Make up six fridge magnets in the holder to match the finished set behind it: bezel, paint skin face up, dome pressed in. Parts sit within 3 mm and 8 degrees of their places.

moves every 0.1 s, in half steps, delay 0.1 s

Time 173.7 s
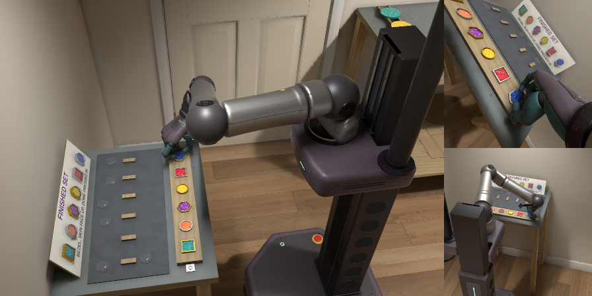C545 R464768509501600500420500440015t518526607i517567608m507544566r490541559l479540554e491680450

hold
hold
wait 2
Rt500501500i500499500
Rt500499500i500501500
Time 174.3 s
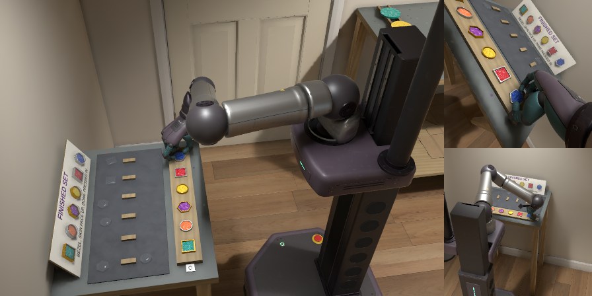C545 R464768509500600500420500440015t518526607i517567608m507544566r490541559l479540554e491680450

Rt500496500i500503500
hold
Rt500498500
R500498502
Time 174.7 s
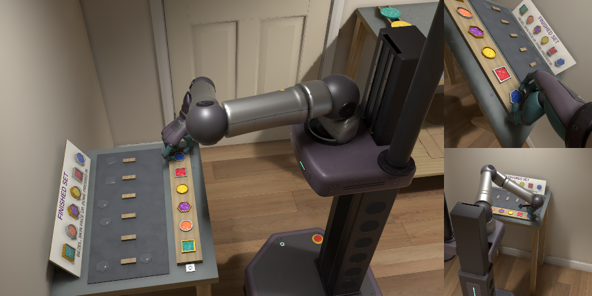C545 R464768509500600500420500440018t517524607i517568608m507544566r490541559l479540554e491680450

R500488502i500502500e502500498
R502480498t499500500i499502500m500499504r500500502l500500502e503494495
R499478482m500499505l500500503e510490478
R495482460500498502500m500500506e517486462
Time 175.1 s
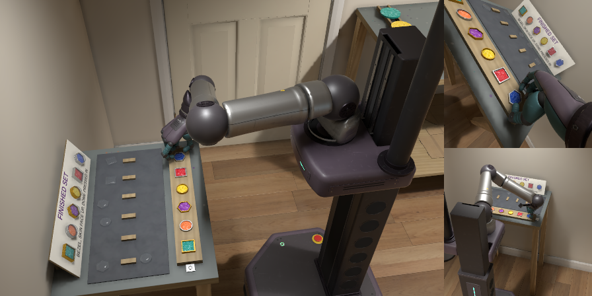C545 R464767509501600500420500440020t517522607i517571608m507544567r490541560l479540554e491680449

R486490423500494502500m500500504r500500502e531484437
R480494392500490500500l500500502e546480416
R476498368500488500500r500500502e556478408
R477498362500490500500m500500501r500500502e566478404
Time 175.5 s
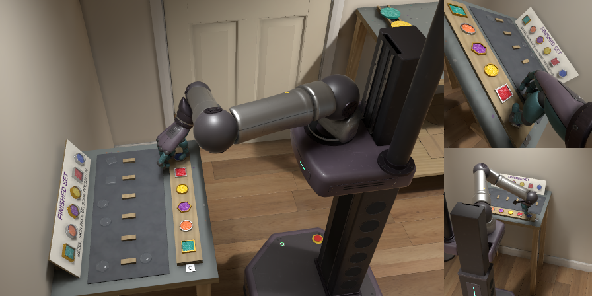C545 R461765495500600500422500437020t517522607i517572608m507544573r490541563l478540558e496677440

R477498362500490500500e569478410
R477500362498488500500r500500502l501499501e567480423
R475498362498488500500r500499501e568484428
R475498362498488500500
